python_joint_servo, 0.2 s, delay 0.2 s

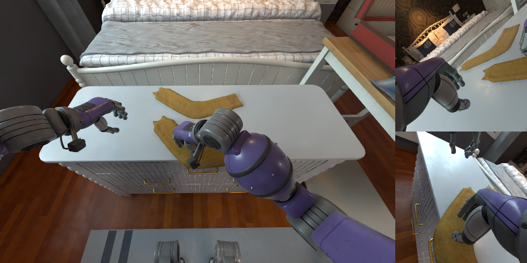R joints 56 16 -44 119 24 -84 9, 436 38 197, 0 0 -100, 69 72 0, 34, tips 15 22 124, 21 72 125, 4 72 125, -12 73 122. L joints 73 81 -61 127 30 -33 52, 496 253 258, 24 -9 -97, -91 32 -26, 31, tips 15 -24 124, 21 -70 125, 4 -70 125, -12 -71 122. Torso joints 273. Base. Head 0 56. Camera 197 0 651, 56 0 -83, 0 -100 0
right.servo_j([0.985, 0.279, -0.776, 2.080, 0.416, -1.460, 0.156])
right.gripper.move(0.034)
right.move_thumb(0.015, 0.022, 0.124)
right.move_index(0.021, 0.072, 0.125)
right.move_middle(0.004, 0.072, 0.125)
right.move_ring(-0.012, 0.073, 0.122)
left.servo_j([1.275, 1.422, -1.065, 2.214, 0.530, -0.584, 0.910])
left.gripper.move(0.031)
left.move_thumb(0.015, -0.024, 0.124)
left.move_index(0.021, -0.070, 0.125)
left.move_middle(0.004, -0.070, 0.125)
left.move_ring(-0.012, -0.071, 0.122)
torso.move(0.273)
base.move(0.000, 0.000, 0.000)
head.move(0.000, 0.976)

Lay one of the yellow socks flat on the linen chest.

right.servo_j([0.958, 0.288, -0.785, 2.045, 0.399, -1.400, 0.140])
right.gripper.move(0.035)
right.move_ring(-0.012, 0.072, 0.122)
left.servo_j([1.276, 1.420, -1.066, 2.212, 0.533, -0.584, 0.907])
left.gripper.move(0.032)
left.move_index(0.021, -0.071, 0.125)
left.move_middle(0.004, -0.071, 0.125)
